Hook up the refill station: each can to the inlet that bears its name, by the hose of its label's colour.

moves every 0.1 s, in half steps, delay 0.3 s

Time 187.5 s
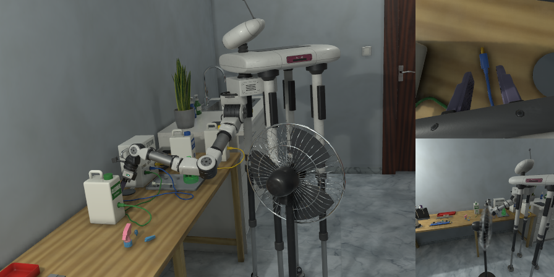C514 R373678736451587493486500599036e486648712

R483500525 B495509503
R482498528501502502500 B495510504
R481500530 B495511504
R478500533500502500500e474490511 B494512505
R477502536e470486513 B494513505
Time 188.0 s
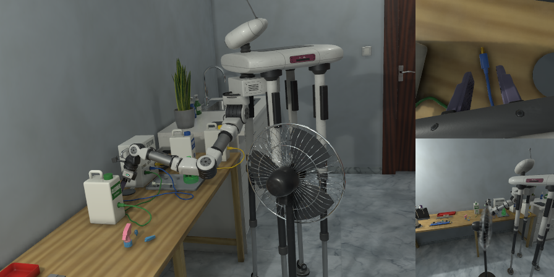C514 R373678736451587493486500599036e485647710

R477500538500502500500 B493514505
R476500540500502500500 B493514505
R472500542500502500500 B493515505
R472498542500502500500 B493515506
R472500542500504500500 B493516506
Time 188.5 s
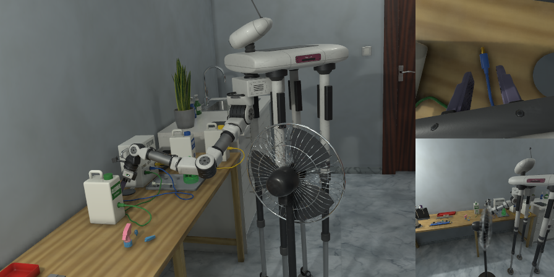C514 R373678736450587493486500599036e485645706

R472500542 B492516506
R471500544501502502500 B492516506
R471500544501502502500e468486524 B492516506
R471500544 B493516506
R473500544500502500500 B493516506
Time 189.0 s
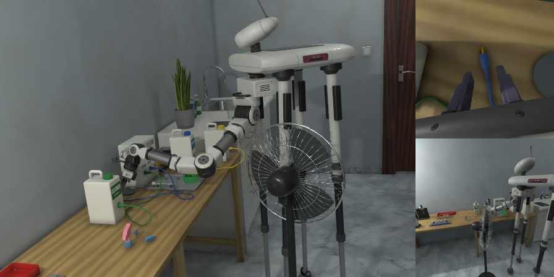C514 R373678736451587493486500599036e484643704

R472500542500502500500 B493515506
R474500541500504500500 B493515506
R476498540 B493514505
R475500537 B493514505
R476500534500502500500 B493513505
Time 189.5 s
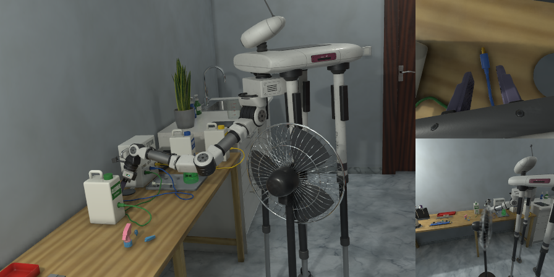C514 R373678735450587493485500599036e484640703

R478500533 B494512505
R482500532 B495511505
R481500530500502500500e481486519 B495511504
R481500526 B495510503
R485498522 B496508503
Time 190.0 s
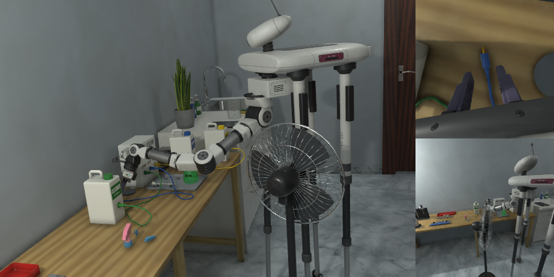C514 R373678735451587493485500599036e484638703

R488500521 B497507503
R489502517 B497506503
R491500512500502500500 B498505502
R494498508 B498503501
B499502500
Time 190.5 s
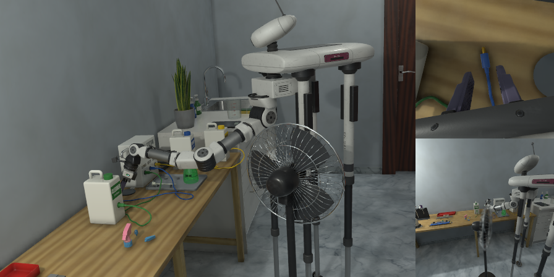C514 R373678735451587493485500599036e485635703

hold
hold
R500500500
hold
hold
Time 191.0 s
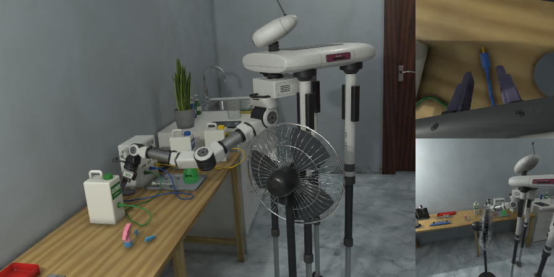C514 R373678735451587493486500599036e485635703

R496508499500502500500
R489516498500504500500
R480530498500508500500
R476538498500510500500
R480542498
R487538500500504500500
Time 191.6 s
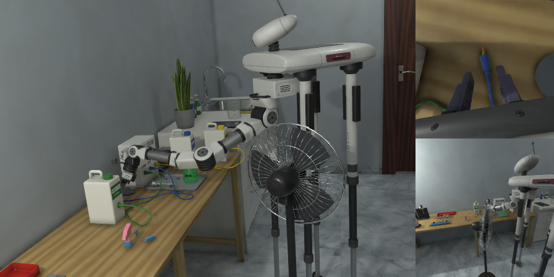C514 R372680735451587494488500599036e485635704

R494528500
R496518501
hold
hold
hold
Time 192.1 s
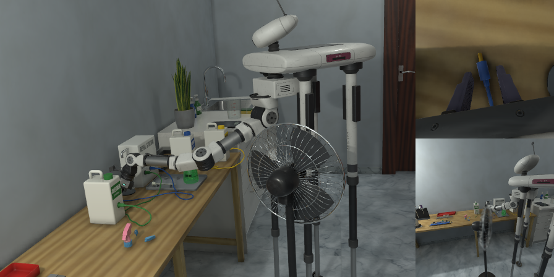C514 R368690735450587497492500600036e483637709

R500500500498500501464
hold
R500500500500500500500
hold
hold
hold
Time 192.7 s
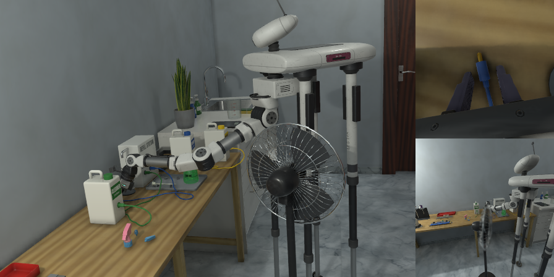C514 R368690735450587496492500600026e483637709

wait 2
R500490500
R500476500
R501454502
R504434505501500502500e498478482
R506412511499500504500e498470475
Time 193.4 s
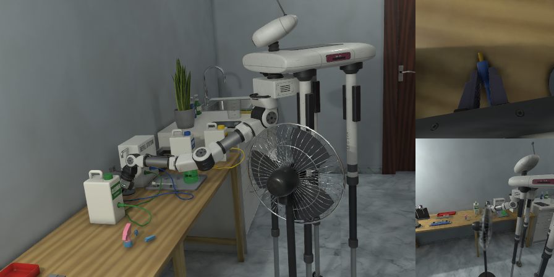C514 R368689735450587496492500600014e483636708

R507396514500498506500e496466476
R510388518500498506500e495464480
R512386521499498509500e494462483
R512384523499500509500
R512384523499500509500
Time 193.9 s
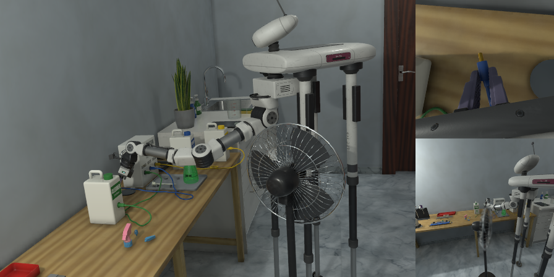C514 R369668737447585496491500600014e482629703

R512384523499498509500
R512384523499498509500e489450498
R512384523499498509500e489446500
R512384523499500509500e490444501
R512388528500502511500e489448506
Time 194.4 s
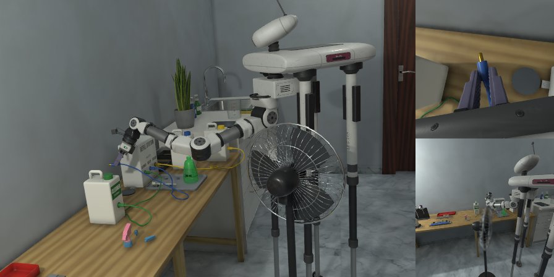C514 R373638743441580494491500600014e480618701

R511390530500504511500e492450507
R510398539500510511500e491456512
R508408546500518513500e494464508
R505420556502526516500e496472506
R503424563502532518500
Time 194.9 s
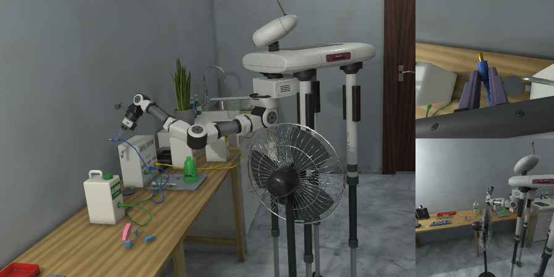C514 R376611749434575494492500600014e478607702

R503428569502534518500
R503430569502536518500
R505430568504536518500
R507430568506536517500
R508430569506536517500
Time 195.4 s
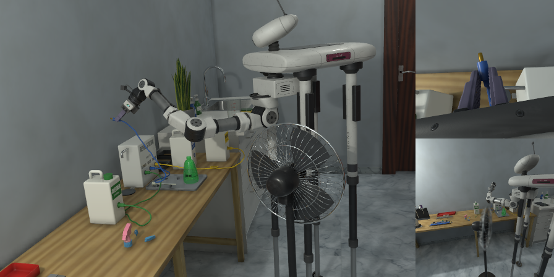C514 R377588766424564514518500598014e476599705

R506430570508536516500
R508428571510536516500e492480524
R508430569510536516500
R510430571510536516500
R512430570512536515500
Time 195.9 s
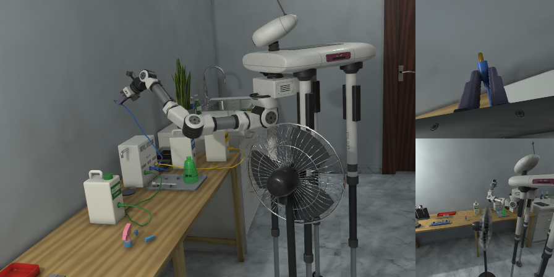C514 R379570784425551542548500588014e474596711

R517428572513532512500
R523428572512528511500
R533426575510522511500
R541424579510518509500
R546424581512512509500
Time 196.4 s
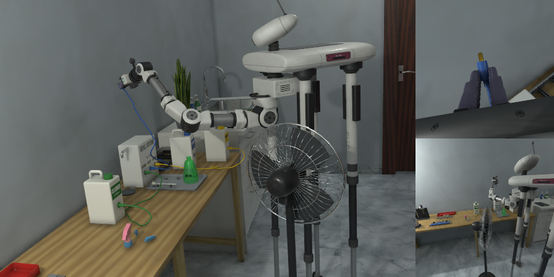C514 R383551802436537568572499569014e471591721

R548424583511510507500e503464544
R550426580511510507500e504458541
R551430579509508507500e505462545
R555448576506506506500e504476541
R558472573e503484533
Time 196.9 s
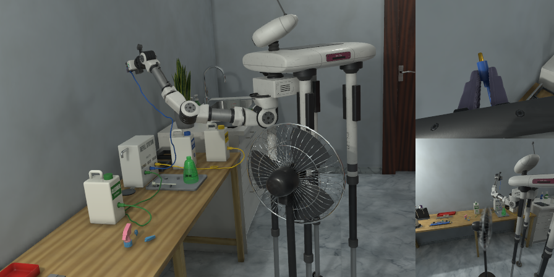C514 R394532823444525579581500558014e471581733

R561506563497496499500
R564534556494492496500
R569560552491488493500
R570574549488486489500
R572578547488486489500e498504507
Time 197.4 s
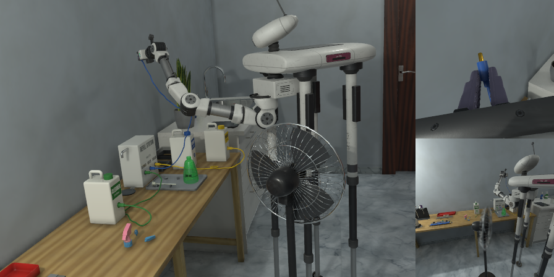C514 R409525841444522580582500557014e472578740

R574580546488486489500
R574580546487484488500
R574580548487484488500
R572578549487486488500e504494541
R574578548487486488500e506494547
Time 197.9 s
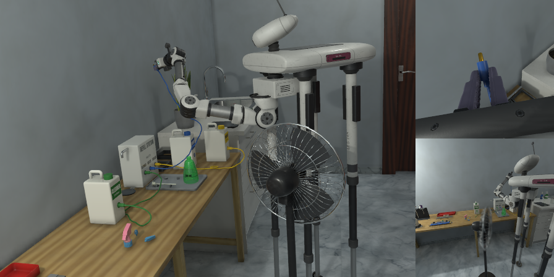C514 R427544853437535570574500567014e471580743

R574578546489486487500e507496557
R575578545490484489500e509502561
R574580548489484487500e513500566
R576580547489486487500e516502571
R575578545491486486500e520506574
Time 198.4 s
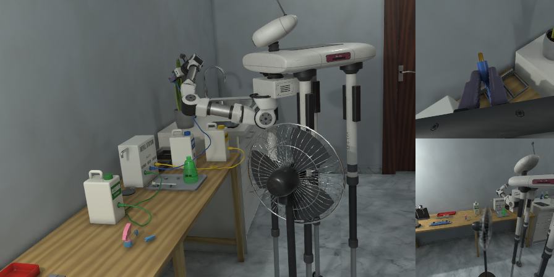C514 R446565866433548557564499576014e472580756

R574578542491486486500e521512571
R572580530490486484500
R573582514490490484500
R573584491490492484500e505530526
R571584473490496484500e497506497
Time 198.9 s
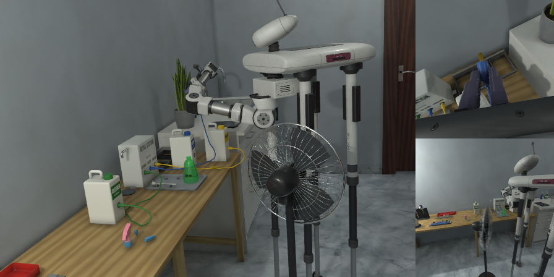C514 R465585877433561543554500584014e477583774

R568584457490496482500e495480480
R567586449489498481500e492478471
R568588446489498481500e495488479
R568588446491498480500e493496479
R571588447491498480500e495500485
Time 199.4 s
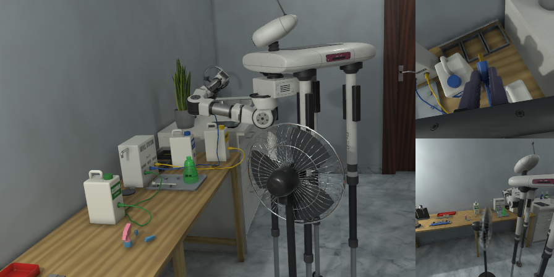C514 R484607872440573533548500587014e477583774

R568586446489498481500e492518490
R568586446489498481500e493536498
R569586448490498482500e492548501
R571588447490498482500e495548504
R567586449491498482500
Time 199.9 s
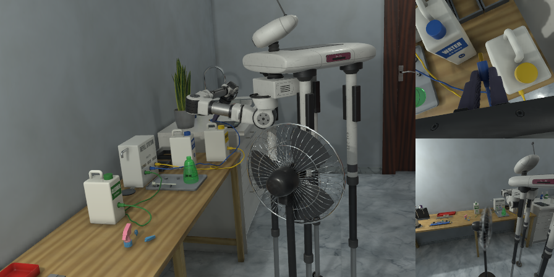C514 R501630858453584525547500588014e475586770

R547580454493496486500
R527572463494492489500
R510544480
R504516492499498496500
hold
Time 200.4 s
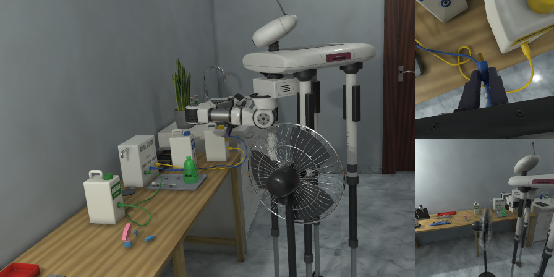C514 R516650846464591518545500589014e474597770

R498500501
hold
R494504500501498502500
R471524497501492504500
R443544495503484508500
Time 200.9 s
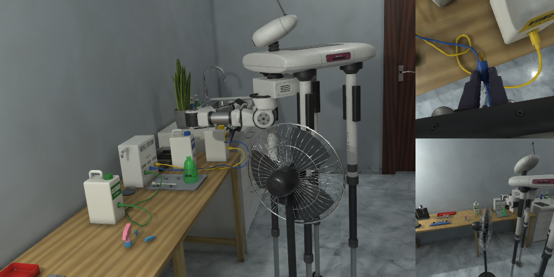C514 R517655843467593516543500590014e474601769

R415554498504478511500e492510471
R399550504505476513500e492506471
R396544507505476513500e493508475
R402540505504480511500e494508477
R417530506503486509500
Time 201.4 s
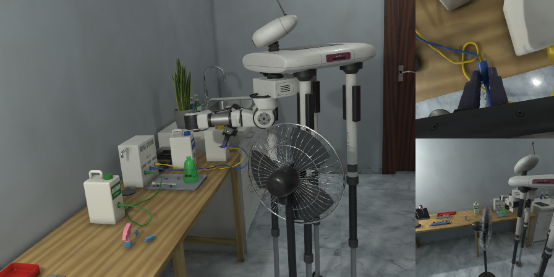C514 R504664843459590513531500595014e472603764

R432520507502492506500
R455512505501496502500
R473506503
R491502503
hold
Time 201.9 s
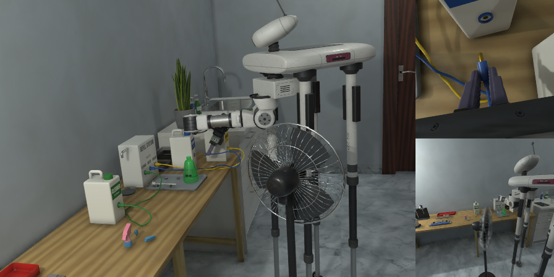C514 R484672845451587509518500598014e471605760

R500500500
hold
R499500503
R493502522499502503500
R482504538499504503500e505496526
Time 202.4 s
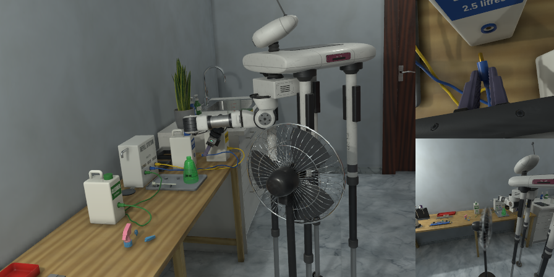C514 R480673845451587509518500598014e471606759

R473504533500504500500
R470502517
R473498507
R480500505
R486500503
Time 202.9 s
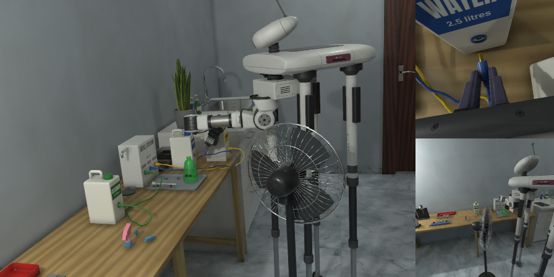C514 R476674851451587510520500598014e472606763

R490500501
hold
hold
hold
hold
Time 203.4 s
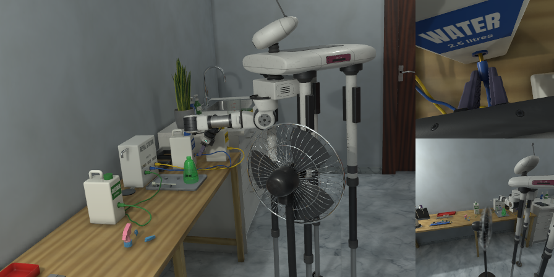C514 R472674852451586510520500598014e471606762

R498502501508500499500
R492502503522500496500
R488500502536500494500
R484500503542500492500
R486500503542500492500
R488502502540500492500
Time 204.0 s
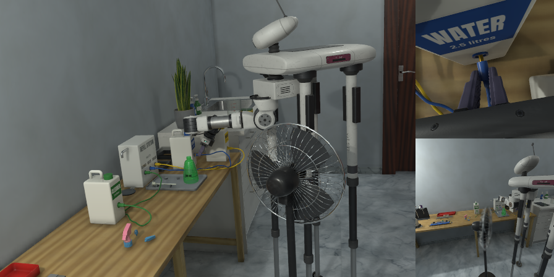C514 R471674852452586519520490597014e470609755

R492502503
R492502503492498503500
R492502503468498507500
R492502501461500510500
R492500501461500510500
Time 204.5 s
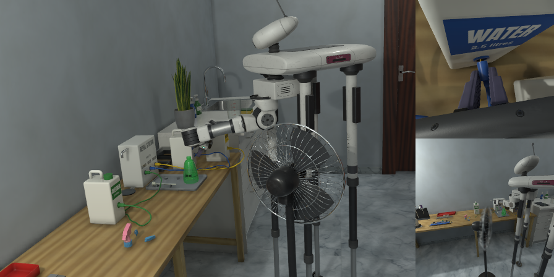C514 R470674852458580543519462590014e470616743

R490500501461500510500
hold
R492500503507500502500
R492502503530500496500
R492502503540500494500
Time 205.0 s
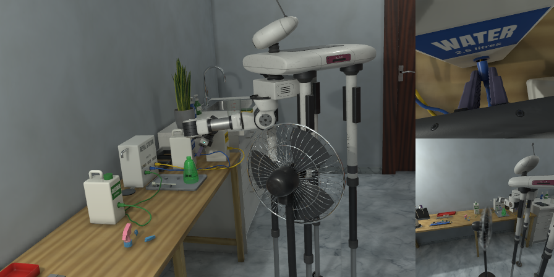C514 R470674852453587516520493598014e471609757

R492502501542500492500
R492502501542500492500
R492500501524498496500
R490502501492498503500
R490502501468498507500
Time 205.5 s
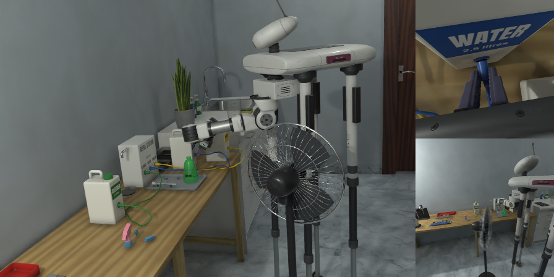C514 R470674852456583534520472594014e470616746

R490502501459498510500
R490502501459498510500
R492500501459500510500
hold
R490502501509500501500
